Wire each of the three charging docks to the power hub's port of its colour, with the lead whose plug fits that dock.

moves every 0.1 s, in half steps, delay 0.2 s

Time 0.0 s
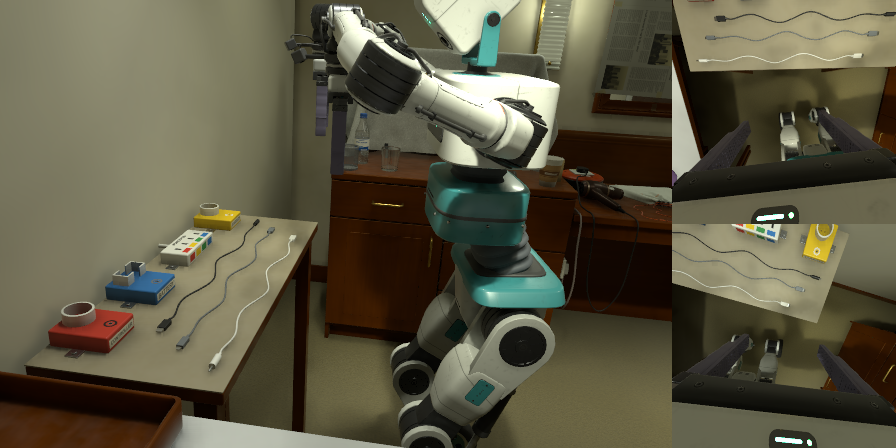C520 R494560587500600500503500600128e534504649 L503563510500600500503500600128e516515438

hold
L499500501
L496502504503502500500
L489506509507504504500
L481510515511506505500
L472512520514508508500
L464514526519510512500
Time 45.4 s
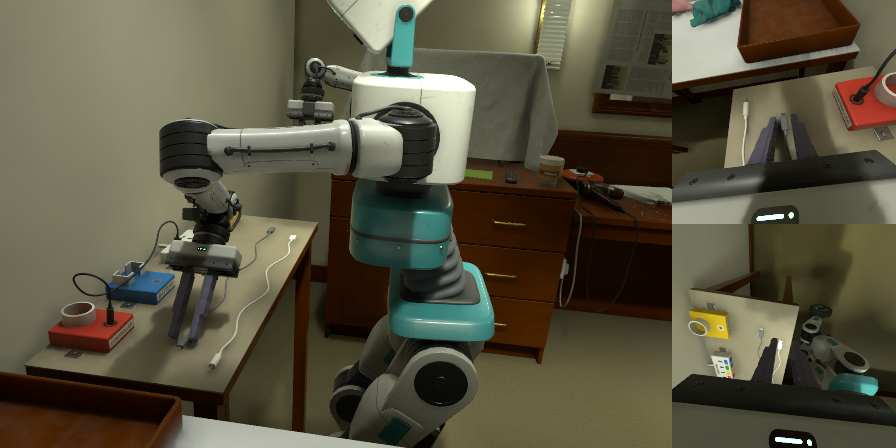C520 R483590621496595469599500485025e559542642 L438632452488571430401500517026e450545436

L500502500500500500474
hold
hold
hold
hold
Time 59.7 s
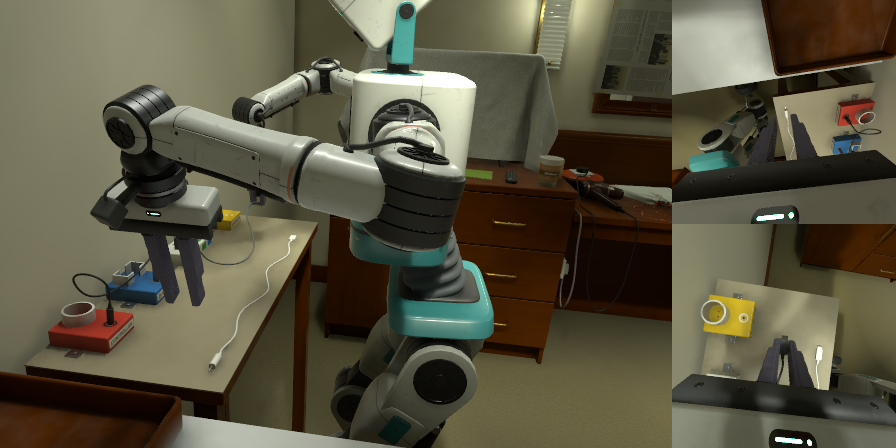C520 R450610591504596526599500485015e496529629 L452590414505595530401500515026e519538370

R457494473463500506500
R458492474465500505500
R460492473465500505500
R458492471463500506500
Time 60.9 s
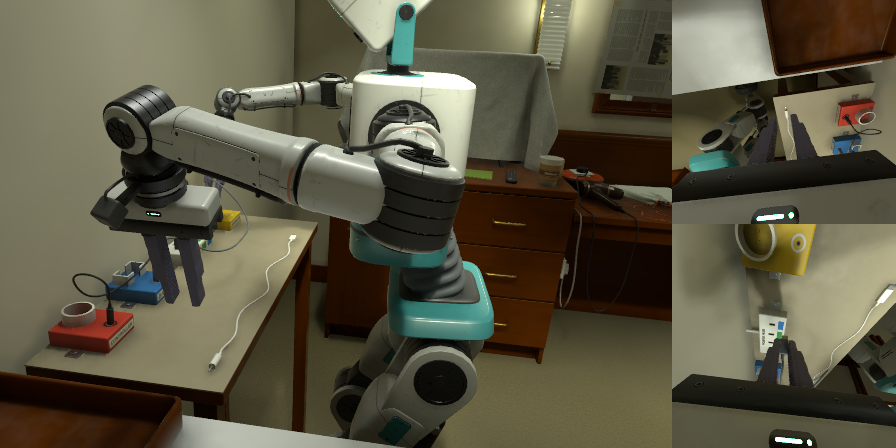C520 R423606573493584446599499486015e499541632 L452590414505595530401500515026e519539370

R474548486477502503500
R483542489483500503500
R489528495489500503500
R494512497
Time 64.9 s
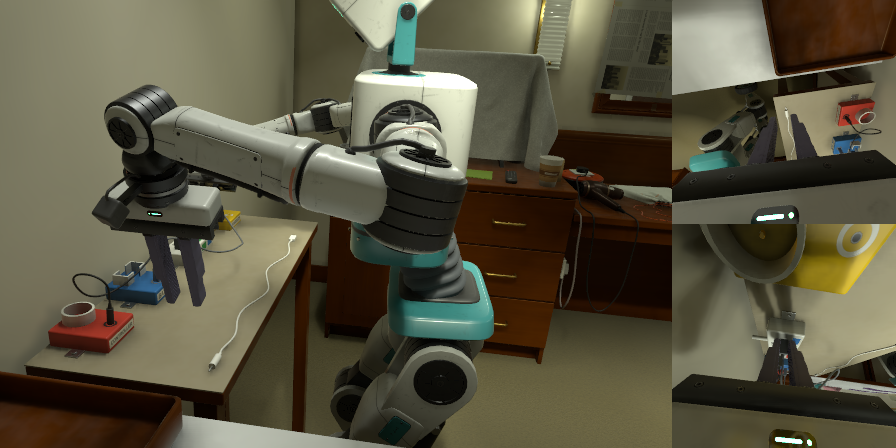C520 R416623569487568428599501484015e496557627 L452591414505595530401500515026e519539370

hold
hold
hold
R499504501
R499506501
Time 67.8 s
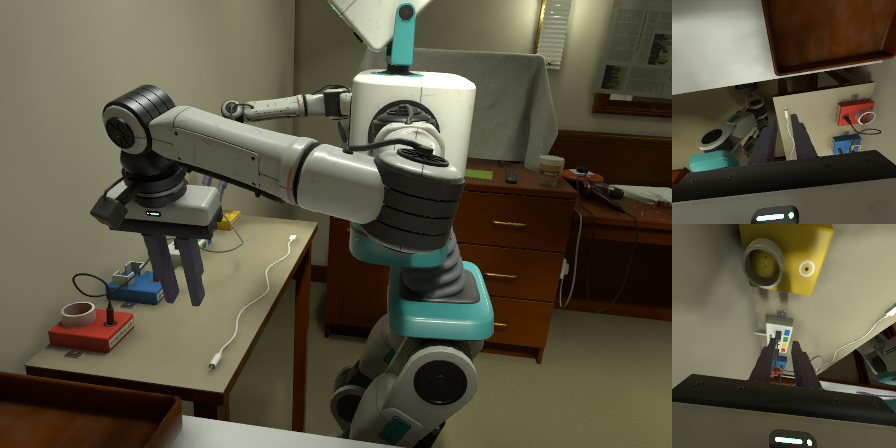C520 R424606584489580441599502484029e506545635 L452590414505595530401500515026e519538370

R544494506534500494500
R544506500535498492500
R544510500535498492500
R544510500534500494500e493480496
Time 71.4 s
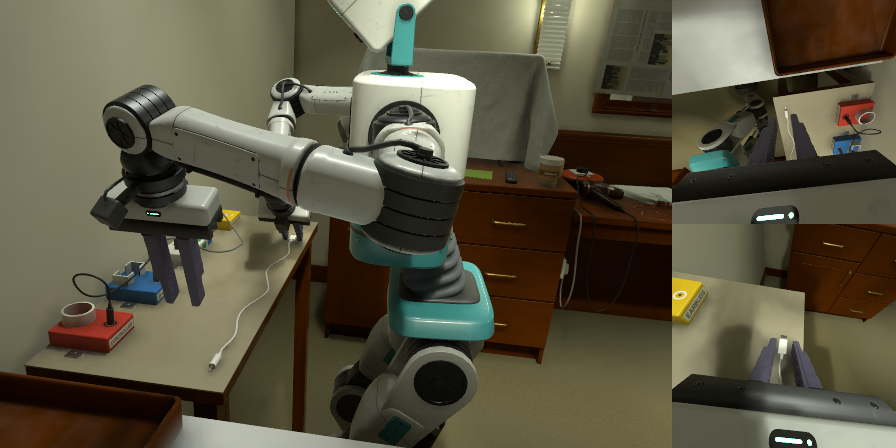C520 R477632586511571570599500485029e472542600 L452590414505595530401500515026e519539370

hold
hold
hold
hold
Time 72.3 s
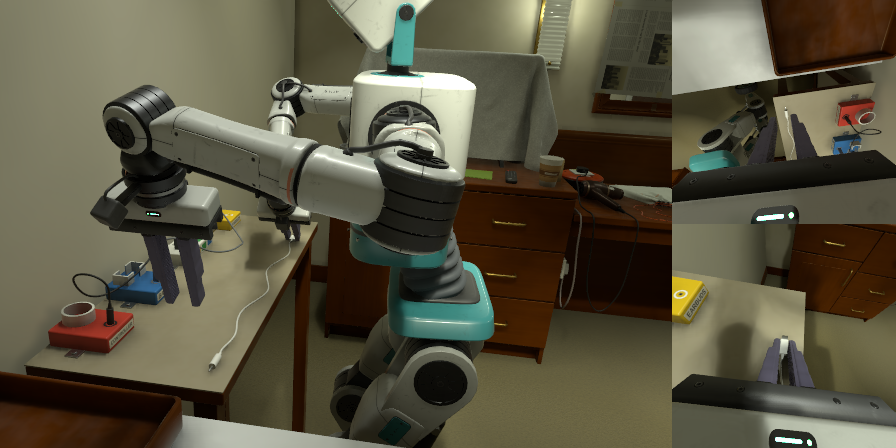C520 R477632586510571569599500486015e472542601 L452590414505595530401500515026e519539370

R494460497493502502500
R487446493487502502500
R477440486477500503500
R470442482470500505500
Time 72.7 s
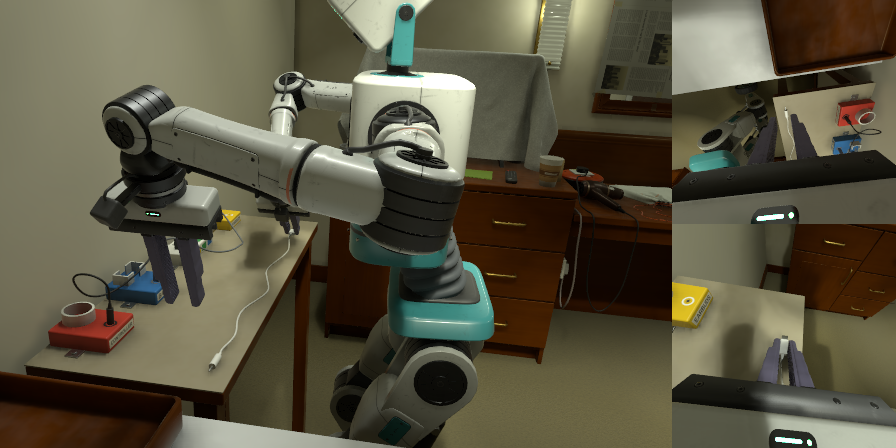C520 R476625585510575565599500485015e475536605 L452590414505595530401500515026e519539370

R464446480465500505500
R458454477465500505500
R453470474463500506500
R446484473463500506500e538492536
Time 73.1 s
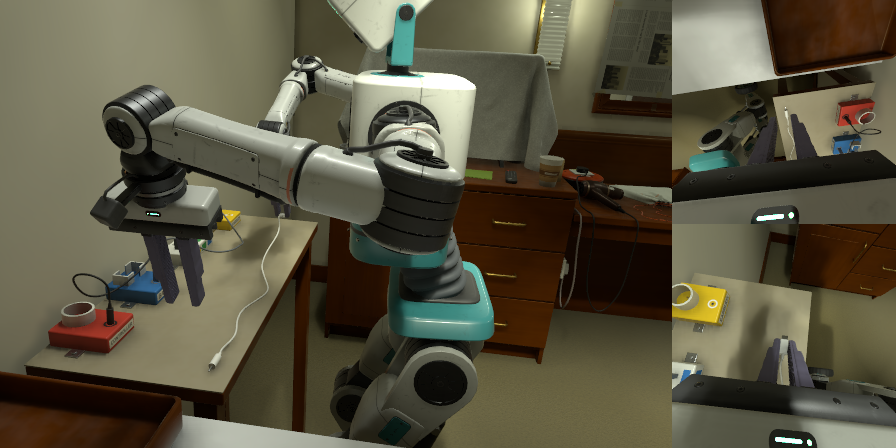C520 R468613580506590544599500486015e485526618 L452590414505595530401500515026e519539370

R444490472463500506500
R443492470463500506500
R443496470463500506500
R441496472463500506500
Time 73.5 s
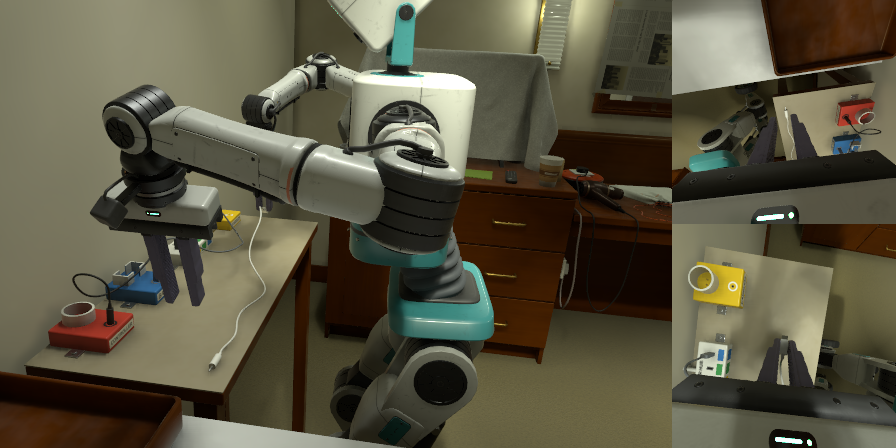C520 R456610574502599517599500485015e492527625 L452590414505595530401500515026e519539370

R441494472463500506500
R441492469462500505500
R443492470462500505500
R443490470463502506500
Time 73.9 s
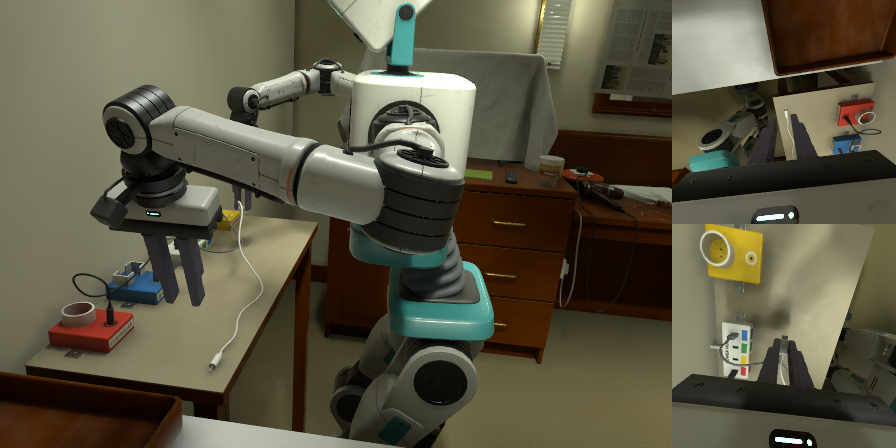C520 R442608567498599488599500485015e495531629 L452590414505595530401500515026e519539370

R443488470463502506500
R443488470462500508500
R443490470462500508500
R444492472463500506500
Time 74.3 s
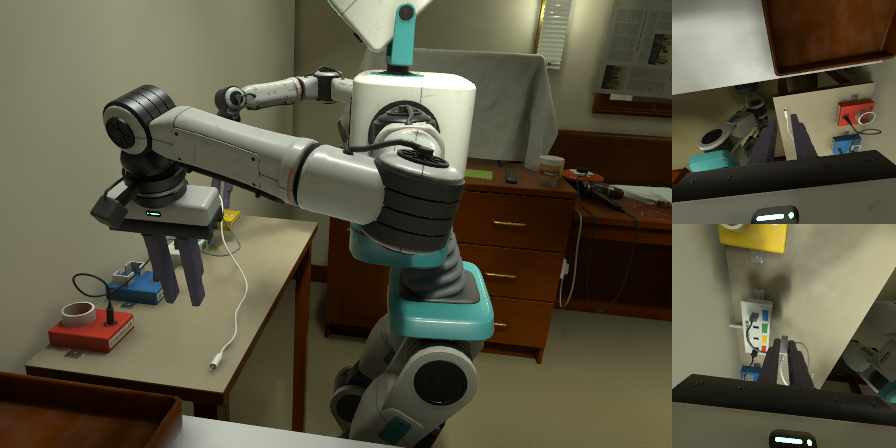C520 R430606560494592460599500485015e496537629 L452590414505595530401500515026e519539370

R448502473468500505500
R456518477472502506500
R464538480476502505500e490536487
R473548485480500503500
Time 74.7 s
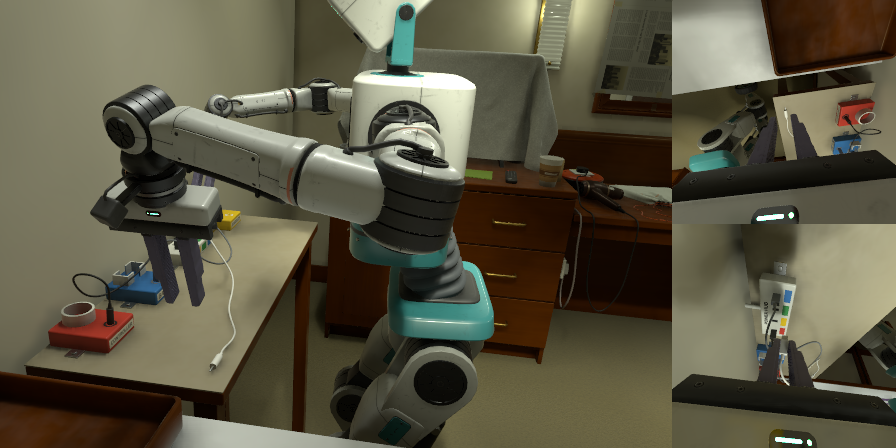C520 R418607555491578439599500485015e493546627 L452591414505595530401500515026e519539370

R481542488489500503500
R490528493493500502500
R494512497
R499504499
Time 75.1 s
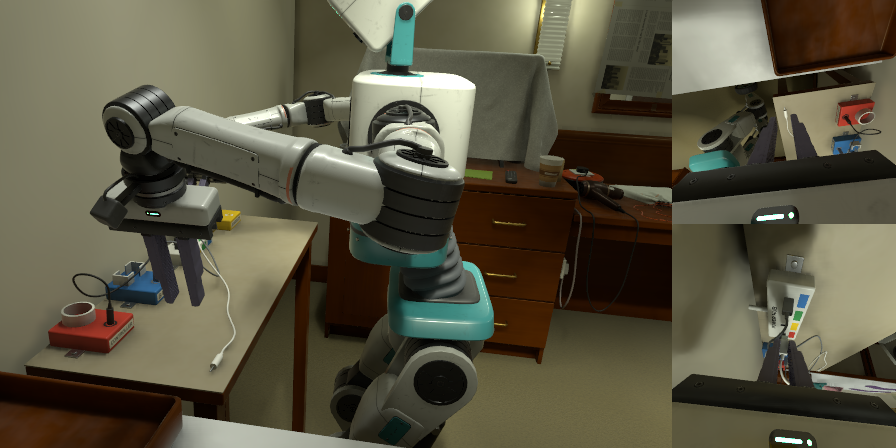C520 R414615552489571430599500485015e490553624 L452590414505595530401500515026e519539370

hold
hold
hold
hold
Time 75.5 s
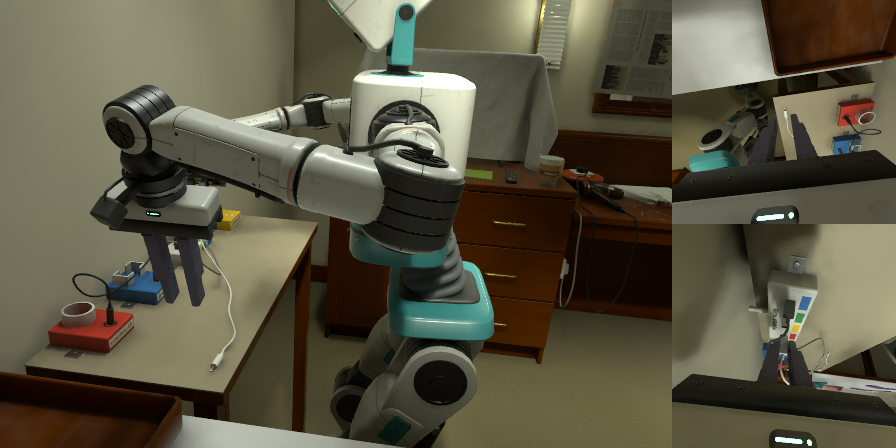C520 R413616552489571430599500485015e490553623 L452590414505595530401500515026e519539370

R500504500
R497510500
R497512500497500500500
R499510499
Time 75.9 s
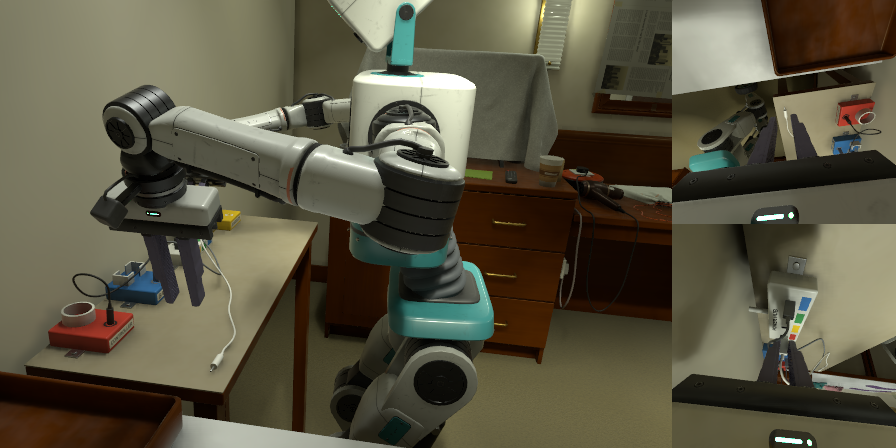C520 R413617552489571430599500485015e490553623 L452590414505595530401500515026e519539370

R499510499
R499510499
R500510500
R500510500
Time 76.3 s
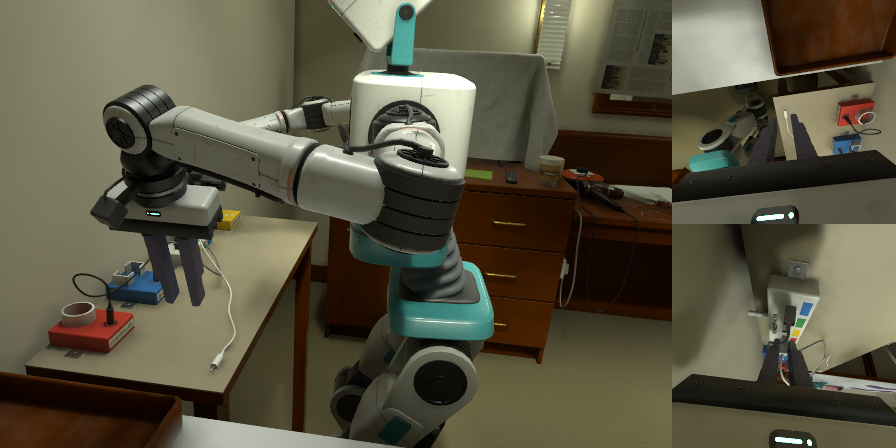C520 R413619552489570429599500485015e490555622 L452590414505595530401500515026e519539370

R500510500
R500510500
R503510500
R503512500
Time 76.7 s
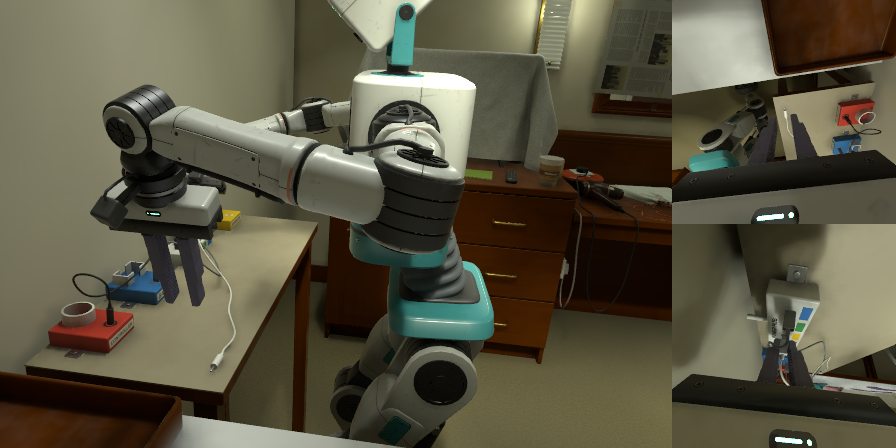C520 R413621552489570429599500485015e490556622 L452590414505595530401500515026e519539370

R503514500
R500516500
R503520500
R503522500
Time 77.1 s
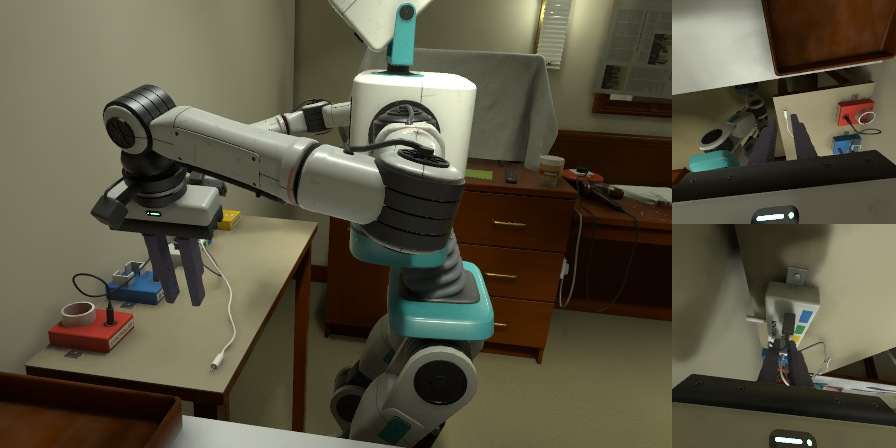C520 R413622552489569429599500485015e490557622 L452590414505595530401500515026e519539370

R504524501
R504524501
R507526501
R507530501
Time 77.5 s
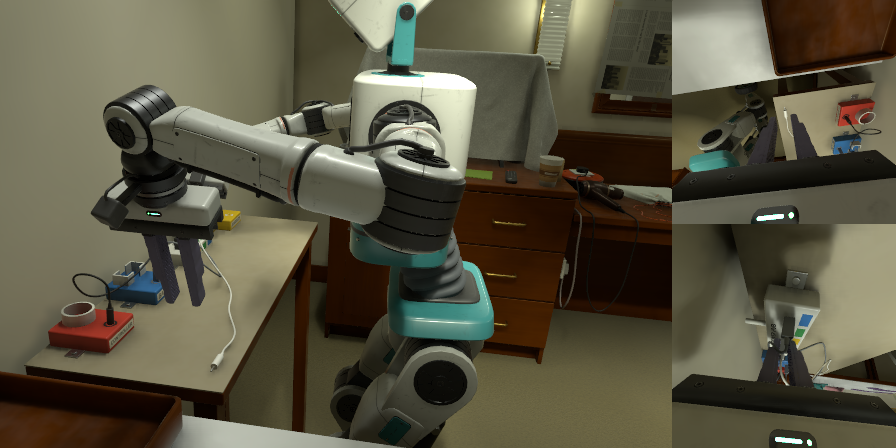C520 R413623552488569428599501484015e490558622 L452590414505595530401500515026e519539370

R509534503
R510538501
R511544503
R511548503
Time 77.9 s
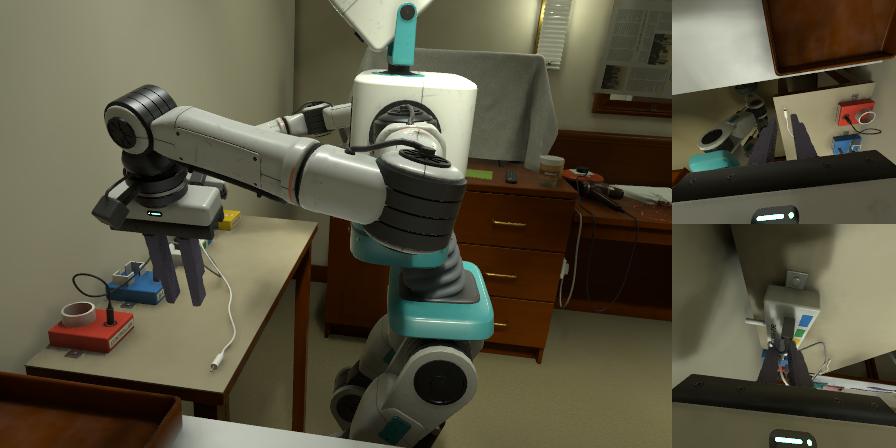C520 R413623552488568428599501484015e490558622 L452590414505595530401500515026e519539370

R499504501503500497500
hold
R500504500504500498500
hold
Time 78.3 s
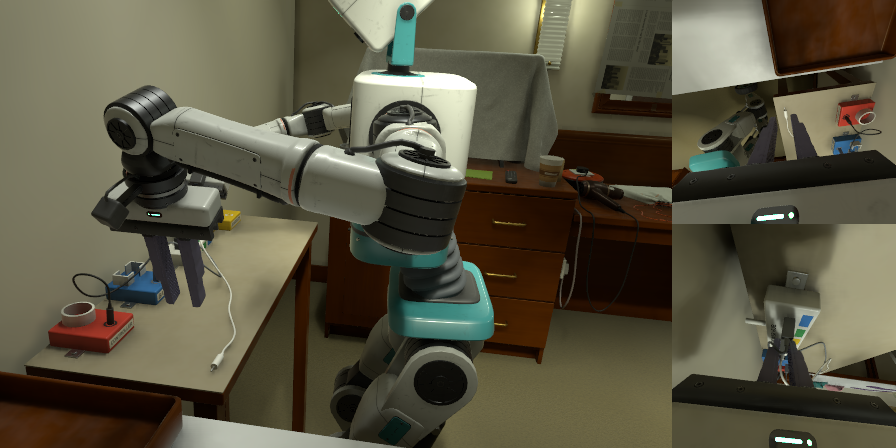C520 R413623552489568428599500485015e490558622 L452591414505595530401500515026e519539370

hold
hold
R501506501503500497500
hold
hold
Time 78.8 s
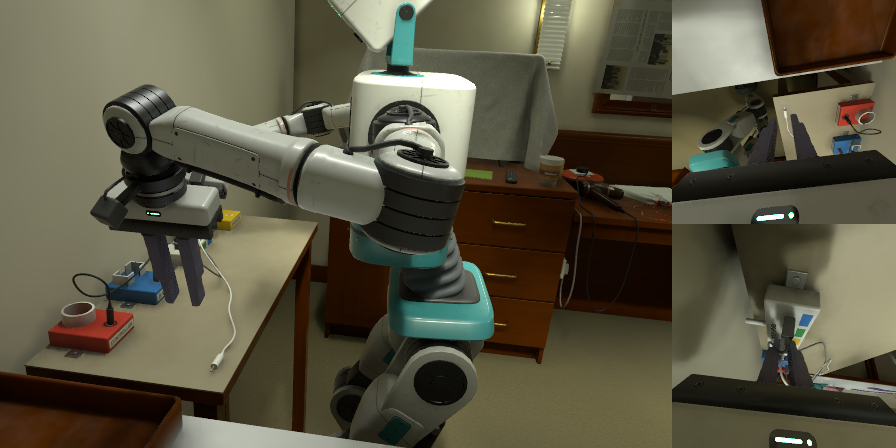C520 R413623552488569429599500484015e490558622 L452590414505595530401500515026e519539370

hold
hold
hold
R500500500500500500500
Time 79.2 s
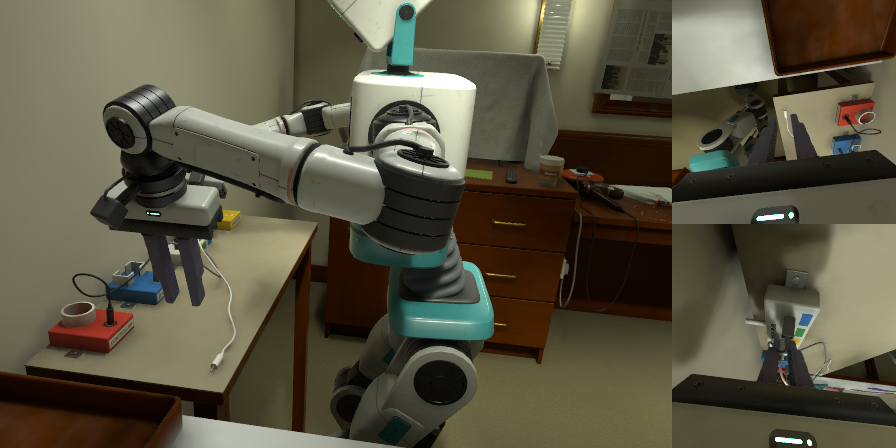C520 R413623552489570429599500484015e490558622 L452590414505595530401500515026e519539370

hold
hold
hold
R500500500500500500514
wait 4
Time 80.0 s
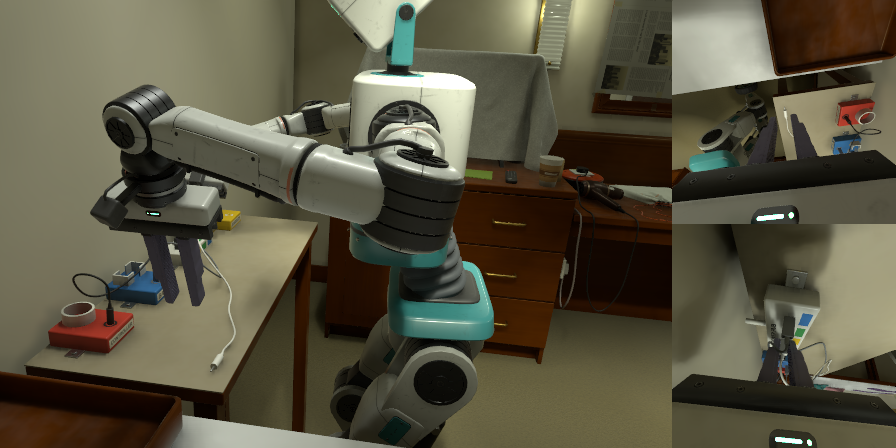C520 R413623552488570429599500484029e490557622 L452590414505595530401500515026e519539370

hold
R500496508
R503486520500498500500
R506466537
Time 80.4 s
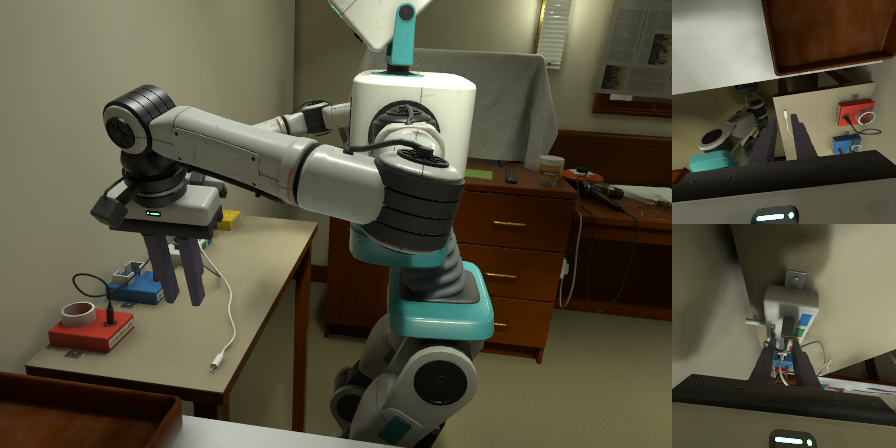C520 R413623552488570429599500484029e491557623 L452590414505595530401500515026e519539370

R511448549
R525438549
R538434539
R548440513
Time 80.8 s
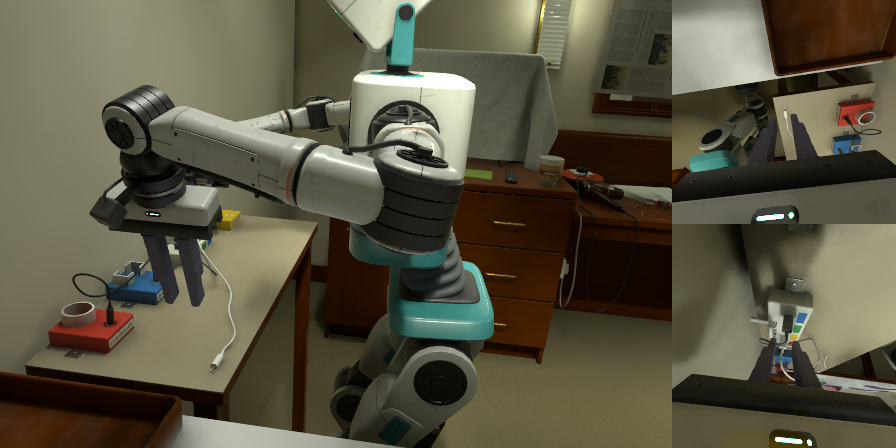C520 R415614561489570429599500485029e496552628 L452590414505595530401500515026e519539370

R552450483
R544470448
R535490420
R529502403e480492489
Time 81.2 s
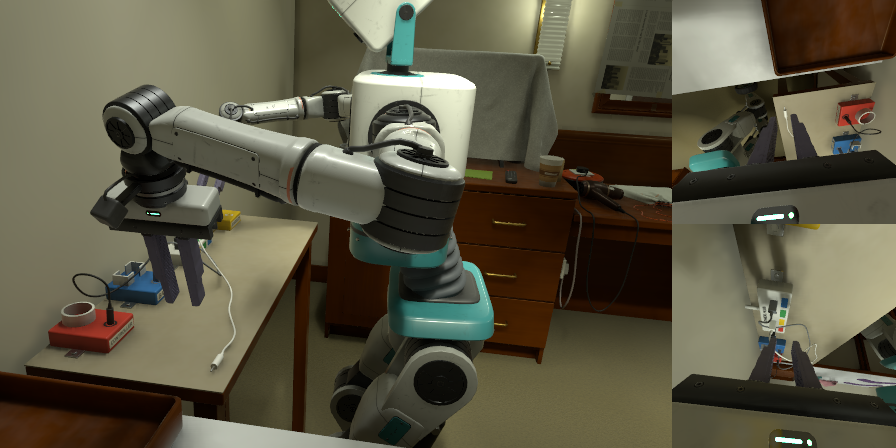C520 R426602561488570430599501484029e504548634 L452590414505595530401500515026e519539370

R525506396
R526506395
R526508395501500499500
R526508395
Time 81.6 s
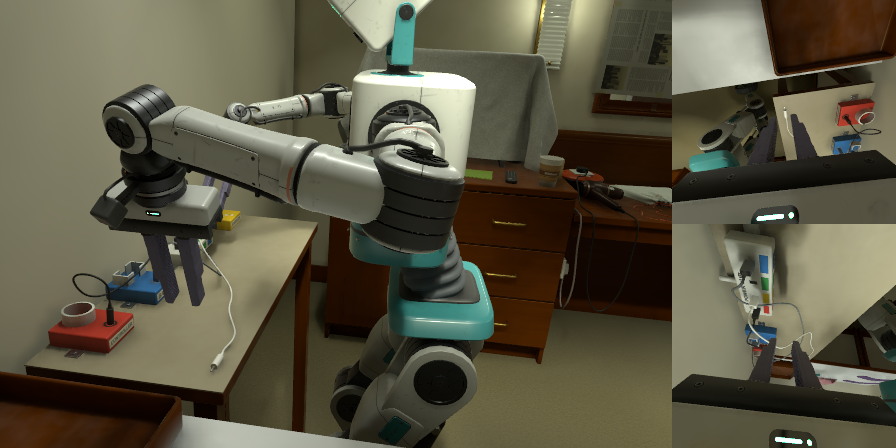C520 R432603539489570430599500485029e498547631 L452590414505595530401500515026e519539370

R526508395500498500497
R525506396e447492452
R525506396e445488445
R526506395e445484439
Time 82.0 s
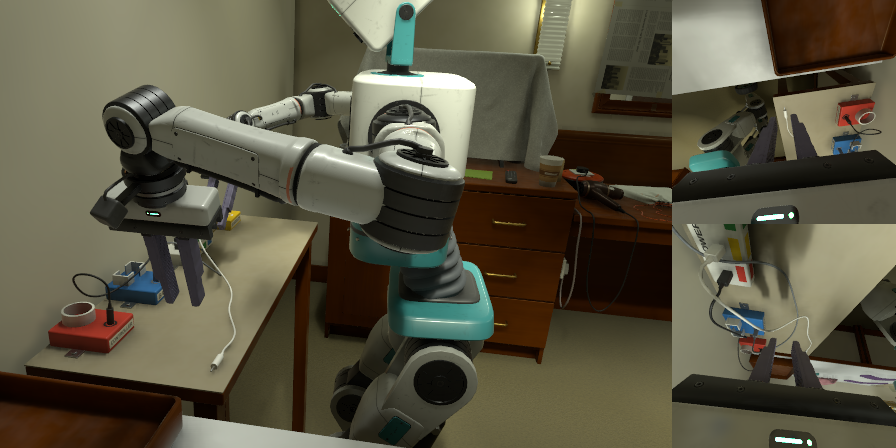C520 R438604516490571430599500486029e487546621 L452590414505595530401500515026e519538370

R526506395
R526508398
R526506398
R525506396500500500500
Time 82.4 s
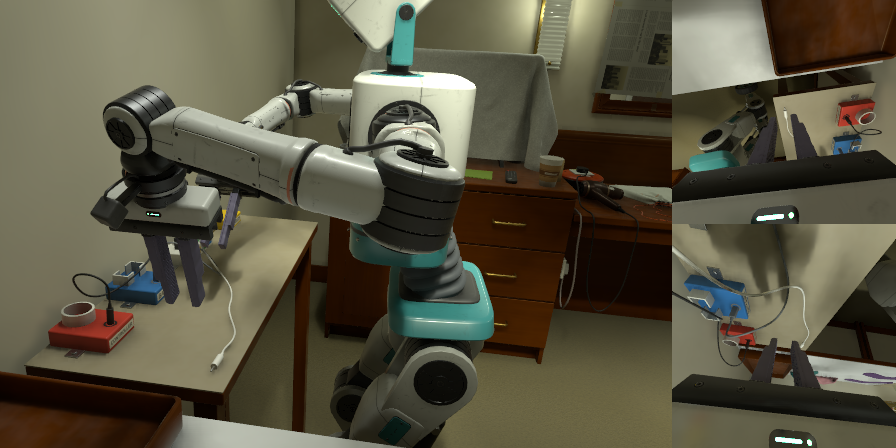C520 R444606492490571430599500486026e475543606 L452591414505595530401500515026e519539370

R525508396
R525508396
R526508398e477504403
R523516403
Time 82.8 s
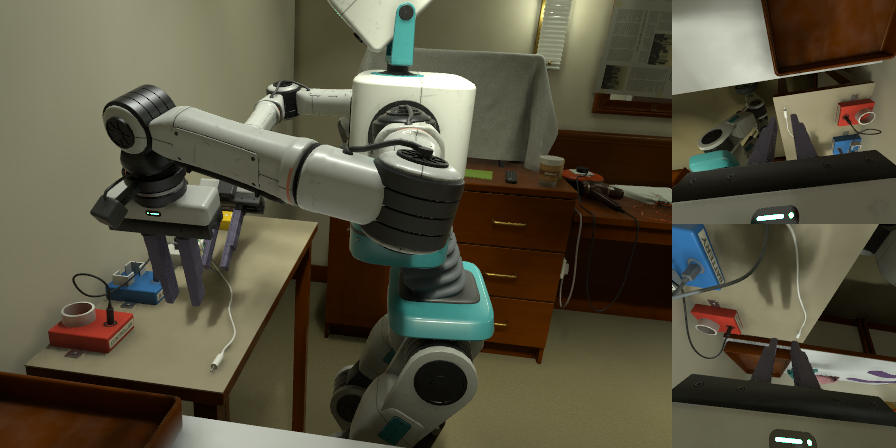C520 R449608469490571430599500486026e466543585 L452590414505595530401500515026e519539370

R521526412500500500500
R518534426
R514540439
R509534456
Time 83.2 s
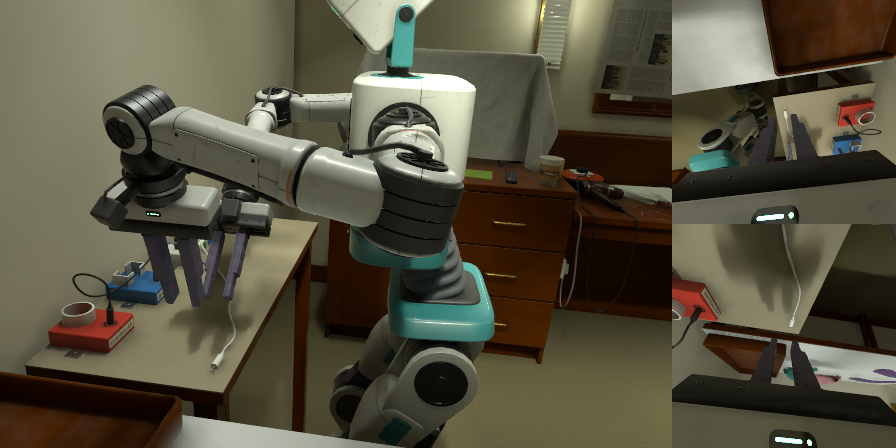C520 R455612448491571430599500486026e464548566 L452590414505595530401500515026e518539370

R505524474
R503512489
hold
hold
